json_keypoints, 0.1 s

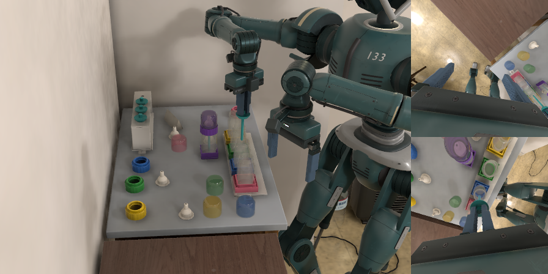R 315 -227 217, 0 0 -100, -100 -5 0, 11. L 486 145 291, 0 0 -100, 0 -100 0, 110. Base. Camera 1238 856 962, -51 -70 -51, -81 59 0
{"right": {"points": [314.3, -226.5, 336.7, 330.1, -225.9, 216.7, 299.1, -227.4, 216.7]}, "left": {"points": [486.0, 144.5, 411.0, 486.1, 79.5, 291.0, 486.0, 209.5, 291.0]}, "base": [0.0, 0.0, 0.000]}

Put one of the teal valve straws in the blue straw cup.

{"right": {"points": [313.6, -225.5, 283.9, 327.8, -224.0, 163.9, 299.5, -225.3, 163.9]}, "left": {"points": [486.0, 144.4, 410.8, 486.1, 79.4, 290.8, 486.0, 209.4, 290.8]}, "base": [0.0, 0.2, 0.000]}
